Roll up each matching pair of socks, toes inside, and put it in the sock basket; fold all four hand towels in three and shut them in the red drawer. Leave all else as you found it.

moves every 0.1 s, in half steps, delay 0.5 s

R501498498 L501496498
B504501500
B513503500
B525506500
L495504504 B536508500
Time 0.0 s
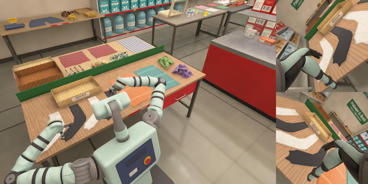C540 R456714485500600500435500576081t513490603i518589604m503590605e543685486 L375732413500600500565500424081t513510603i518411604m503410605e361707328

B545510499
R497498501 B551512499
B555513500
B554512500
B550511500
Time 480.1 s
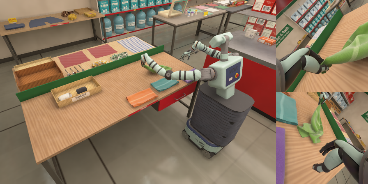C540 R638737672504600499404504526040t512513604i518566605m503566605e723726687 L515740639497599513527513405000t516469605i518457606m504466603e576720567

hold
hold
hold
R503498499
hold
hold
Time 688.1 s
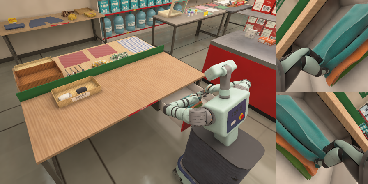C540 R660795567506600492442510581004t516526605i519542606m504543605e744730544 L616796534506599492558490419004t513476605i518459605m504458605e564744478

Rt500524491i497487494m500493497 Lt502474490i498513494m502506497
R503492495498500499500t499512496i498498499m500503500 L502492494t501485495i499501499m501496500
R504488493t498494500i499518502m500515501 L503488492498500499500t500504499i500482502m500485501
R504488493497500498500t498483499i501527500m500525500 L504488493497500498500t499515499i500471501m500475501
R503492492t497480499i500522499m500522499 L504492493497500498500t499518499i499471499m500478499
R503492492497500498500i500515497m500515499 L503492492497500498500i499483498m501485499
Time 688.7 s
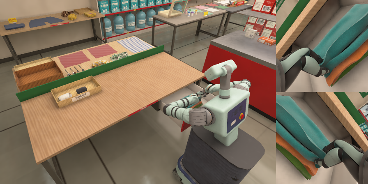C540 R660795567506600492442510581004t516526605i519542605m504543605e744730544 L616796534506599492558490419004t513476605i518459605m502459605e564744478

R503492492497500498500t499494500i500506499m500506500 L503492492497500498500t500506500i499494499m500492500
R503492492498500496500t500499500i500502499 L503494492497500498500i500500499m500497500
R504494493498500496500i500500501 L503494492497500498500i500501500
R504494493497500498500i500499500 L503494492497500498500
R503494492497500498500 L504494493497500498500
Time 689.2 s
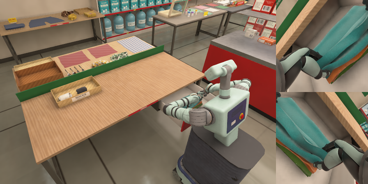C540 R661794565507599490442512580037t513515605i518564606m503564605e744728544 L617794533507599490558488420036t513485605i519435607m503438606e564744478

R502494494497500498500 L504494493497500498500
R503494495497500498500 L503494492497500498500
R503494495497500498500 L502494494497500498500
R502494494497500498500 L503494495497500498500
R503494492497500498500 L503496495497500498500
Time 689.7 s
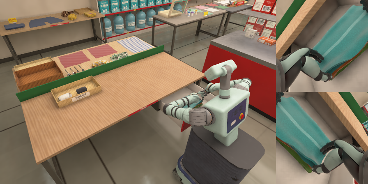C540 R663793564510599487442516580049t512509604i518570605m503570605e744726545 L618793531509599487558484420049t513492605i518430605m503431605e564744478

R504496493497500498500 L502496494497500498500
R503496495497500498500 L503496492495500497500
R502496494497500498500
hold
hold
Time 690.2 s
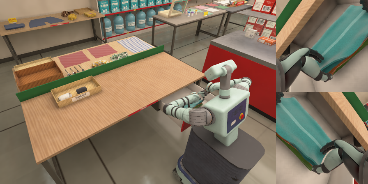C540 R663792563512598484443520579049t513509604i518569605m503570605e744725546 L619792530512598484557480421049t513492605i518430605m503431605e564743479

R501484496 L502486494
R503472495502498501500 L503472492
R504458493503496502500 L503460492503500499500
R507450493505494503500 L503450492503500502500
R507446493507492504500 L501440491503500502500
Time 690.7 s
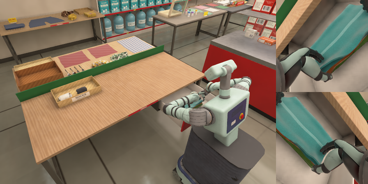C540 R664792562513597481443523579049t513509604i518569605m503570605e744724546 L620792529513597481557476421049t513492605i518430605m503431605e564743479

R508444491508490506500 L499434494503500502500
R508446491509488508500 L496434495505500503500
R510448492510486510500 L493434493505500503500
R510456492509486508500 L491438492502500504500
R507462493507488507500 L492444494502500504500
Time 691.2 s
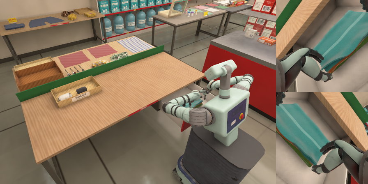C540 R665784561512598484440521578049t513509604i518569605m503570605e746716546 L620785528513598482557478421049t513492605i518430605m503431605e563739481

R506472494507490504500 L492458497503500502500
R506480494505492503500e465430491 L493468496e494484501
R505488496e477460494
R503494495 L499492497
hold
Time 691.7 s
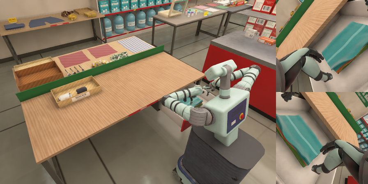C540 R667771560506600493431509571049t513509604i518569605m503570605e747689543 L619767527510599486558483420049t513491605i518430605m503431605e559725485

L498496499502500501500
L499498497
hold
hold
hold
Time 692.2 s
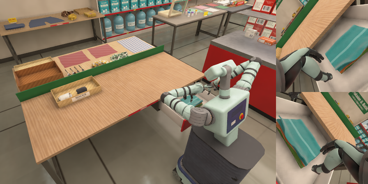C540 R668767559504600497426505568049t513509604i518569605m503570605e739673541 L618761526509599488558485420049t513491605i518430605m503431605e558720486

hold
R504496498e494494501
Re492494502
hold
R501496496
hold
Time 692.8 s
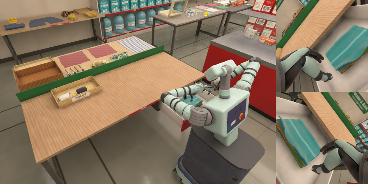C540 R668767559504600497426505568049t513509604i518569605m503570605e739673541 L618761527509599488558485420049t513491605i518430605m503431605e558719486

L497500501t500495500i500505500m500505500
R502496497 L497506505
L494514508498500499500i500505500
L493520514t500496500i500505500m500504500
L492526516t500496500i500505500m500504500
L490532518498500499500t500496500m500504500
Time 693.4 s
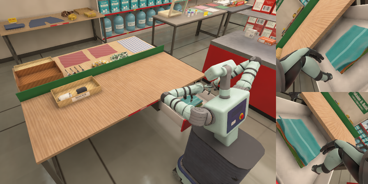C540 R668767559504600497426505568049t513509604i518569605m503570605e739671541 L618761527509599488558485420048t513491605i518430605m503431605e558719486

L490536518t500496500i500504500m500504500
L492536516t500495500i500504500m500504500e507546486
L493536514499500497500i500504500m500504500
L494538513t500495499i500504500m500504500
L495538511t500495499i500504500m500504500
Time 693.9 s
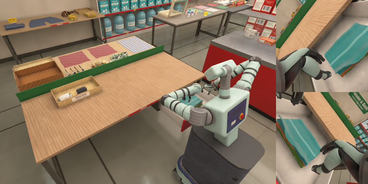C540 R668767559504600497426505568049t513509604i518569605m503570605e739671541 L616767531509599487558484420034t513485605i518438605m503438605e558725485

L493538510500500500500t500495500i500504500m500504500
L494536508i500504500m500504500
L497534508499500497500t500497500i500504500m500504500
L498528506t500496500i500504500m500504500
L499520502t500496500i500505500m500504500
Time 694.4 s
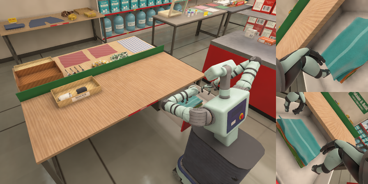C540 R668767559504600497426505568049t513509604i518569605m503570605e738671541 L614778536511598485557481420023t513479604i518444605m503444605e560736481

L498512499t500496500i500505500m500504500
Lt500496500i500505500m500504500
Lt499496500i500505500m500504500
Lt499496500i500505500m500505500
Lt500496500m500505500
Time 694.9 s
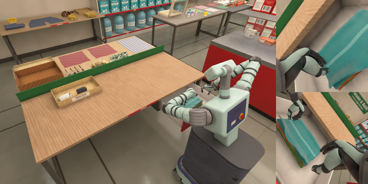C540 R668767559504600497426505568049t513509604i518569605m503570605e738671541 L613788538512598484557480420011t513473604i518450605m503449605e562741479

L501502496t500495500
L503508492t500498499i500503499m500501500
L507512490t501491497i499507498m500502499
L508512488t501490496i499508497m500503498
L507510486t501496499i500503499m500501500
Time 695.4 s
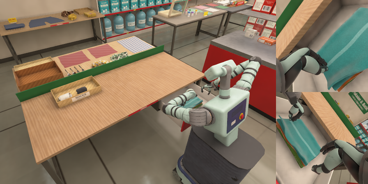C540 R668767559504600497426505568049t513509604i518569605m503570605e738671541 L612790538512598484557480420000t513468604i518456606m503456605e563742479

L507506486t501496499m500501500
L509502487i500502499
L510500485t501496499i500502499
L510498482
L511498481t502492497i499506498m500502499
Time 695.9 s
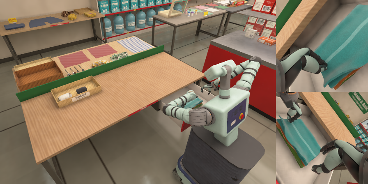C540 R668767559504600497426505568049t513509604i518569605m503570605e738671541 L614793536512598484557480420000t512465604i517459605m503459604e563744478

L512498482t503484494i498510496m501504498
L512498482t503478490i498514493m501506496
L510500482
L510500482
L511500483i499514493
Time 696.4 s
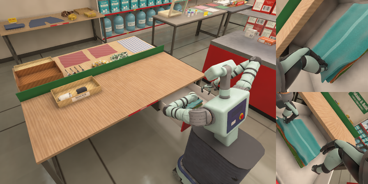C540 R668767559504600497426505568049t513509604i518569605m503570605e738671541 L616794533512598484557480420000t512466605i518460605m503459605e564746477

L511500483m500506497
L507500486
L503498492
hold
hold
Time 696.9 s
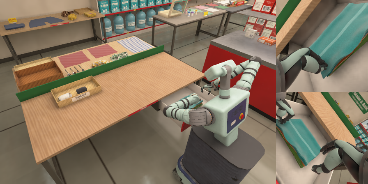C540 R668767559504600497426505568049t513509604i518569605m503570605e738671541 L619795528512598484557480420000t511463604i518461604m504459604e564747476

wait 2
L501488496t504484493i498510495m501504498
L501478496t503500499i500494501m500492501
L502468497t502521502i501478503m499479502
L503458495t502526502i499472501m500475502
L501450496502500501500t501526501i499479500m500482500
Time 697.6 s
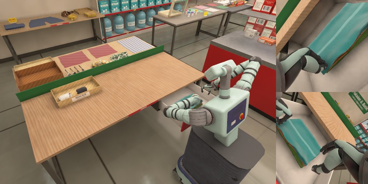C540 R668767559504600497426505568049t513509604i518569605m503570605e738671541 L621795527512598484557480420000t510462603i518461604m503459605e565748476

L498448496503500502500i499486499m501488499
L495446497503500502500i499493499
L491446496502498504500
L488446497504498505500
L486448495505500503500
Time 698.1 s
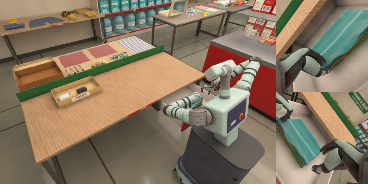C540 R668767559504600497426505568049t513509604i518569605m503570605e738671541 L621788526512598484557481420028t513480605i519440607m503439607e564746478

L482448495503502502500
L479448495503500502500e478450507
L479452498503500502500e477442509
L479458498502500504500
L482468498
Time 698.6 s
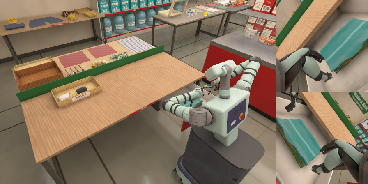C540 R668767559504600497426505568049t513509604i518569605m503570605e738671541 L619774526509599488558485420048t513491604i517430605m504431606e561736482

L487476498502500501500
L492486497
hold
hold
hold
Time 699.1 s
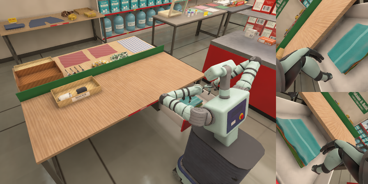C540 R668767559504600497426505568049t513509604i518569605m503570605e738671541 L613762526506599491558490419048t513491604i517430605m504431606e555722484

R511496502502496504500t500505500i500495500m500495500
R524494507504492505500
R538492511507488507500t500505500i500495500m500495500
R549492514509486511500t500504500i500495500m500495500
R554494513510484514500t500504500i500496500m500495500
R557496512511482512500t500504500i500495500m500495500 L501496498
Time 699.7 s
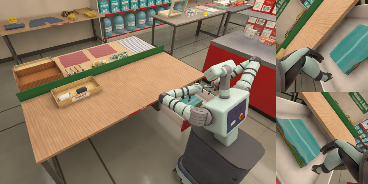C540 R668767559504600497426505568049t513509604i518569605m503570605e738671541 L612760526506599492558490419048t513491604i517430605m504431606e554719483

R550496505509484511500t500504500i500496500m500495500
R542496499508486510500t500504500i500496500m500495500
R536498497507488507500t500504500i500496500m500495500
R537500496508488510500t500504500i500496500m500495500
R539500493508486517500t500504500i500496500m500495500
